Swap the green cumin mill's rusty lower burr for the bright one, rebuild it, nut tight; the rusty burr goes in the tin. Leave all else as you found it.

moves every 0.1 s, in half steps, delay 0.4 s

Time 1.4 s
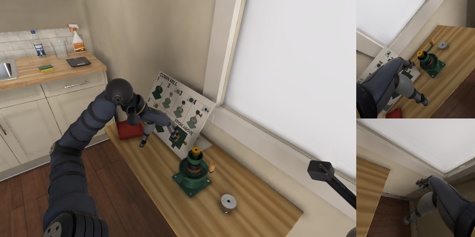C535 R583594280500600500594500535096t515488623i521606624m504606625r487607622l472604602e567576197 L490608367500600500406500465096t515512623i521394624m504394625r487393622l472396602e412618359

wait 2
Li501500500r500511501l500502501
Li502500500m501500500r500542494l502524507
Li502500500m502500500r502563467l506554496
Lr503549448l507560468
Ll505537455
Ll501510466
hold
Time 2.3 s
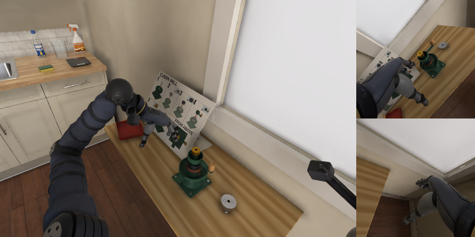C535 R583594280500600500594500535096t515488623i521606624m504606625r487607622l472604602e567576197 L490608367500600500406500465096t515512623i523395624m505394625r488439612l474425609e412618359

Lr500500498l500498495
R500498500 L500498500r500499496l501499497
R500490500e500490500 L500490500e500490500
R500482500e500480500 L500480500r500500498l500500499e500480500
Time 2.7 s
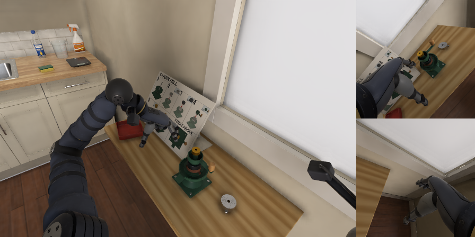C535 R583594280500600500594500535096t515488623i521606624m504606625r487607622l472604602e567576197 L490608367500600500406500465096t515512623i523394624m506394625r490460570l478462563e412618359

R500472498e500472500 L500472498r500500499e500472500
R500466498e500466500 L500466498e500466500
R500456498e500460500 L500458498e502460502
R500450500e498454502 L500450500e504456503
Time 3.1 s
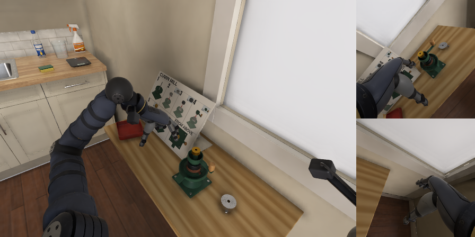C535 R583592281500600500594500535096t515488623i521606624m504606625r487607622l472604602e567576197 L490607367500600500406500465096t515512623i523394624m506394625r490460567l479461560e413617359

R500450500e498454502 L500450500e504454503
R500456500e500456500 L500456500e500456500
R500458500e500456500 L500458500e498456500
R500458500e500458500 L500458500e500458500
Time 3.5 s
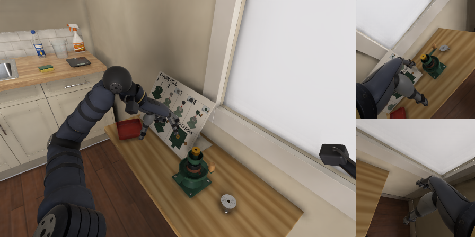C535 R583582280500600500594500535096t515488623i521606624m504606625r487607622l472604602e567566198 L490597367500600500406500465096t515512623i523394624m506394625r490460566l479461560e413607360

R500456498e500458500 L500458498e500458500
R500456498e500458500 L500456498e500458500
R500460500e500458500 L500460500e500458500
R500460500e500458500 L500458500e500460500
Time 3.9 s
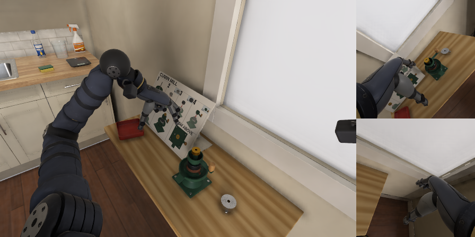C535 R583572281500600500594500535096t515488623i521606624m504606625r487607622l472604602e567556198 L490587367500600500406500465096t515512623i523394624m506394625r490460566l479461560e414597360

R500456500e500458500 L500456500e500458500
R500458500e500458500 L500458500e498458500
R500462498e500460500 L500462498e498460498
R500460498e500460500 L500460498e500460500
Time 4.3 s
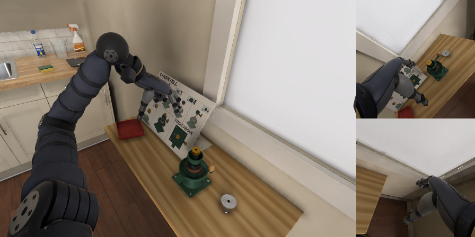C535 R583563281500600500594500535096t515488623i521606624m504606625r487607622l472604602e567547198 L490578367500600500406500465096t515512623i523394624m506394625r490460566l479461560e414588360

R500458500e500460500 L500460500e500460500
R500458500e500460500 L500458500e500460500
R500458500e500460500 L500458500e500460500
R500460500e500458500 L500458500e500460500
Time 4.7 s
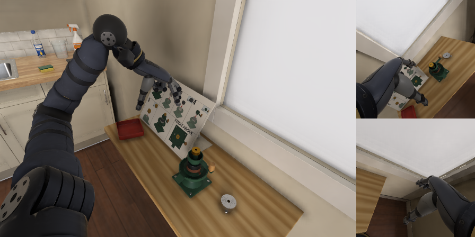C535 R583554280500600500594500535096t515488623i521606624m504606625r487607622l472604602e567538198 L490569367500600500406500465096t515512623i523394624m506394625r490460566l479461560e413579360

R500460500e500458500 L500460500e500460500
R500458498e500460500 L500458498e500460500
R500460498e500462500 L500462498e498460500
R500464500e500462500 L500464500e500462500
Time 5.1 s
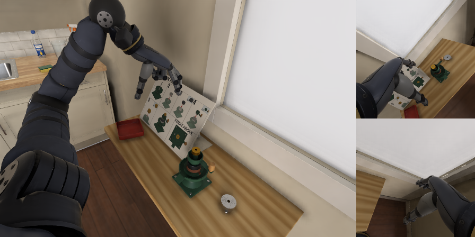C535 R584546281500600500594500535096t515488623i521606624m504606625r487607622l472604602e567531198 L490561367500600500406500465096t515512623i523394624m506394625r490460566l479461560e414572360

R500462500e500462500 L500462500e500462500
R500462500e502462500 L500462500e500462500
R500464498e502462498 L500464498e496462499
R500470498e502464498 L500468498e494464497
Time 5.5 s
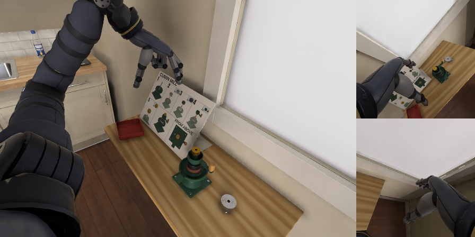C535 R583536280500600500594500535096t515488623i521606624m504606625r487607622l472604602e567520198 L490551367500600500406500465096t515512623i523394624m506394625r490460566l479461560e414561360

R500476498e502472498 L500476500e494470497
R500484500e502482500 L500484500e498482498
L500492500
hold
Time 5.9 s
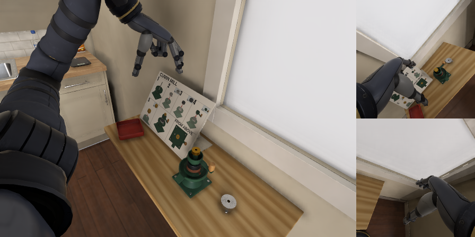C535 R583529280500600500594500535096t515488623i521606624m504606625r487607622l472604602e567512197 L490544367500600500406500465096t515512623i523394624m506394625r490460566l479461560e413553359

hold
hold
hold
L506512499500516500500t500496501i500507501m500504500
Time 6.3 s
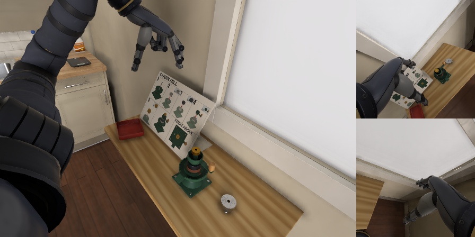C535 R583527280500600500594500535096t515488623i521606624m504606625r487607622l472604602e567510197 L490542367500600500406500465096t515512623i523394624m506394625r490460566l479461560e413551359

L512526500500534500500t500488501i500515501m500512500e502514498
L518536502500548500500i501514500m500512500
L520542501500556500500t500487500i501511500m500512500
R500500500 L522546501500560500500t500488500i500512500m500512500e504512501
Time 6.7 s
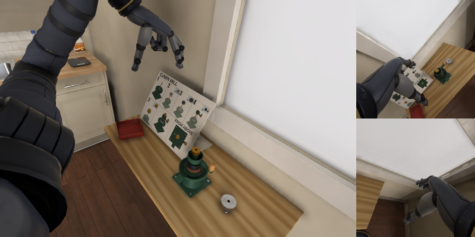C535 R583527280500600500594500535096t515488623i521606624m504606625r487607622l472604602e567510197 L490543367500600500405500470096t515511623i523397625m506395625r490460566l479461560e412551359

L522546501500560498500t500487500i500512500m500512500e511508505
L524546501500560498500t500489500i500505500m500511500
L522546499500560500500t500496500i500503500m500505500
L522546501500560500500t500497500m500504500
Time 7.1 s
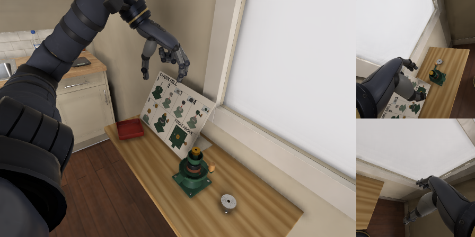C535 R583527281500600500594500535096t515488623i521606624m504606625r487607622l472604602e567510197 L495552367499600500400499510067t515495624i524415625m506411625r490460566l479461560e413554359

L522546501500560500500t500496500i500504500
L522546501500560500500t501482497i499510499m500509498r500500497l500500498
L522544501500560500500t500496500i500502500m500503500r500500499l500500499
L524544501502560498500t500504500i500497500m501498500r500500501l501500500
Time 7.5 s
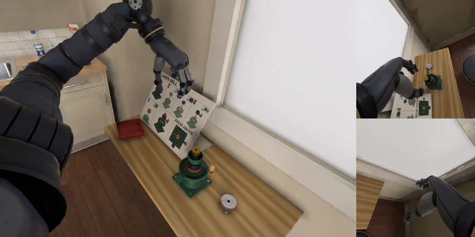C535 R583527280500600500594500535096t515488623i521606624m504606625r487607622l472604602e567510197 L500562367500600500415500553049t515486624i524422625m506421625r490460566l479461560e417552361

L524546499502560498500t499509501
L522546499500560500500i500497500m500497500l500500501
L522546501500560500500
L522544501500560500500e566446512
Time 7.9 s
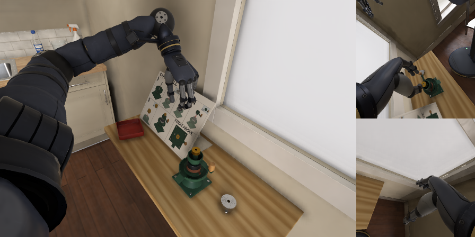C535 R583527281500600500594500535096t515488623i521606624m504606625r487607622l472604602e567510197 L505572368500600500447500585038t515479624i524426625m506425625r490460565l479461559e425545365

L522544501500560500500e574440509
L524542501502560498500e579442504
L522546499500560500500e583452499
L522546501500560500500e586460495
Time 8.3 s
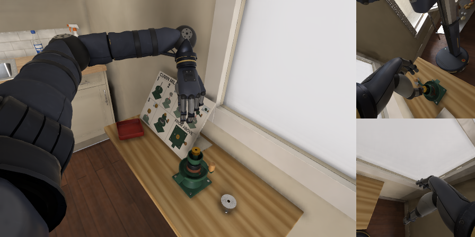C535 R583527281500600500594500535096t515488623i521606624m504606625r487607622l472604602e567510197 L510582368499600500490500600046t515483624i524423625m506422625r490460566l479461560e438535369

L522546501500560500500e588470491
L522546501502560498500
L522546499500560498500e575490486
L522544501500560500500e576490482
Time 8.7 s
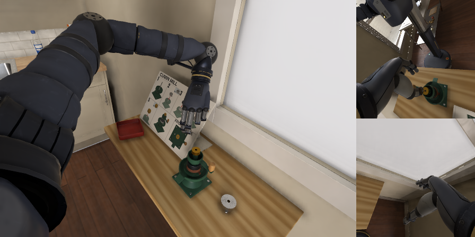C535 R583527280500600500594500535096t515488623i521606624m504606625r487607622l472604602e567509197 L515592368500600500535500594046t515483624i524423625m506422625r490460566l478461560e456524369

L522542501502558500500e568498483
L520536499502548500500e551502485
L514528500500536500500
L506516501500520500500
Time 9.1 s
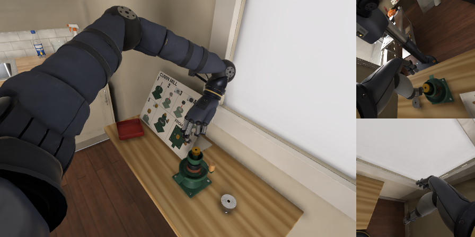C535 R583527281500600500594500535096t515488623i521606624m504606625r487607622l472604602e567510197 L520603368500600500573501569046t515483624i524423625m506422625r490460566l478461560e473521366

L500504500500508498500
hold
L500498498
hold
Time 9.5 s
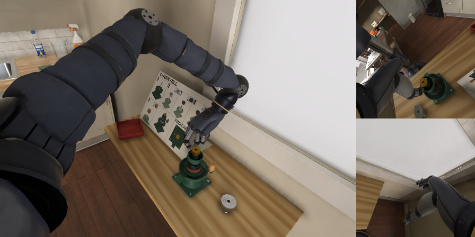C535 R584527280500600500594500535096t515488623i521606624m504606625r487607622l472604602e567510197 L523609368499600500589501546046t515483624i524423625m506422625r490460566l478461560e482522363

hold
hold
hold
hold
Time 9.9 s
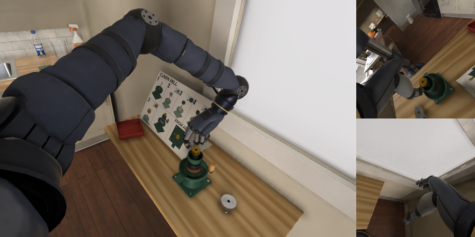C535 R583527281500600500594500535096t515488623i521606624m504606625r487607622l472604602e567510197 L523609368500600500589500545046t515483624i524423625m506422625r490460566l478461560e481522363

L500514500t500498500
L500528500t501484498i499507499m500507499r500500498l500500499e516506496
L500536500t500497500i500503500m500503500r500500499l501500500e525496489
L500536500t501487498i500507499m500507499l501500499e534492483
L500532500t500505501i501499501m500500501r500500501l500500501e534490481
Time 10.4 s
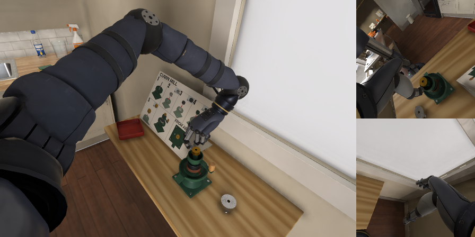C535 R583527281500600500594500535096t515488623i521606624m504606625r487607622l472604602e567510197 L523609368500600500589500545046t515483624i524423625m506422625r490460566l478461560e482522363

L500524500e532490482
L498514500t499508501e521496489
Lt500503500e505496495
Lt500501500
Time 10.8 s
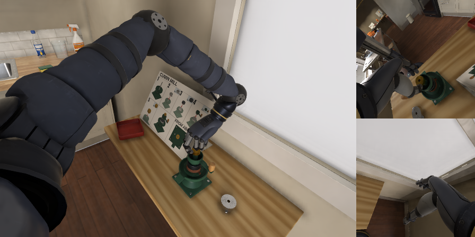C535 R583527281500600500594500535096t515488623i521606624m504606625r487607622l472604602e567510197 L523617368500600500589500545029t516472623i523429625m506429624r490460565l479461559e489521360

hold
hold
hold
Lt500495500i500506500m500505500
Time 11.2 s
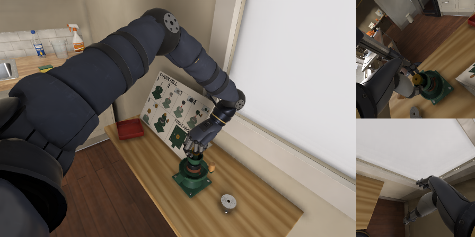C535 R583527280500600500594500535096t515488623i521606624m504606625r487607622l472604602e567510197 L523619368500600500589500545038t515480624i524426626m506427625r490460566l478461560e491520359

hold
Lt500495500i500507500m500505500
Lt500496500i500507500m500505500
Lt500496500i500507500m500505500
Lt500501500i499501499m500503500
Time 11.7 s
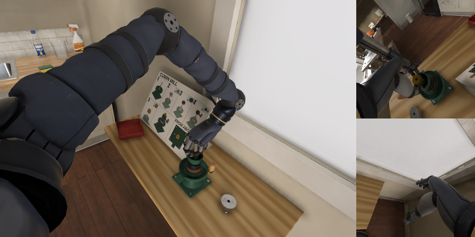C535 R583527280500600500594500535096t515488623i521606624m504606625r487607622l472604602e567510197 L523619368500600500589500545031t515476624i524431626m506431626r490460566l478461560e491520359

Lt501492498i499506498m500503498r500500499l501500499
Lt501482495i498510497m500507497r500500497l501500497
Lt502476492i498513496m500510495
Lt502477493i498513496r500500497l501500497
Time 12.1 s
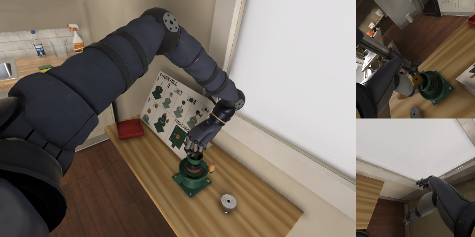C535 R583527280500600500594500535096t515488623i521606624m504606625r487607622l472604602e567510197 L523619368500600500589500545026t515475625i524435626m506434626r490460566l478461560e491520359

L500500500500488502500i498514496m500511496r500500497l501500497
L500500500500470502500e500502500
L500500500500454500500t503478493m499510496r500500497l500500498
L500500500500444498500e479502511
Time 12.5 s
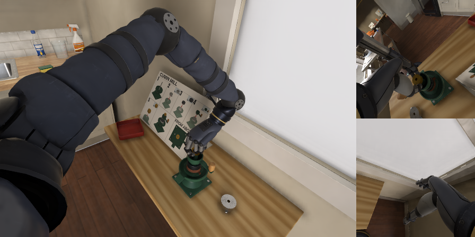C535 R583527281500600500594500535096t515488623i521606624m504606625r487607622l472604602e567510197 L523619368500600500589500545023t515473624i524435626m506435625r490460563l479461557e491521359

L500500500500430498500t508478493m499511496r500500497l500500498e460510521
L500500498500418500500e436522533
L500498500500410500500t514478493r499499498l500499498
L500498500500410498500
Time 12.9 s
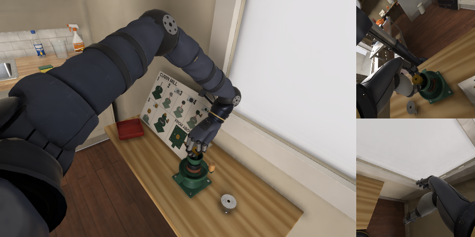C535 R583527281500600500594500535096t515488623i521606624m504606625r487607622l472604602e567510197 L523619369500600500575500566022t510473624i524436626m506435625r491460560l479461554e490521359

L500500500500410500500
L496500501500412500500t508478493i497514495r500499499l500499499e408504518
L494500501502412500500e393514516
L494500499502412500500
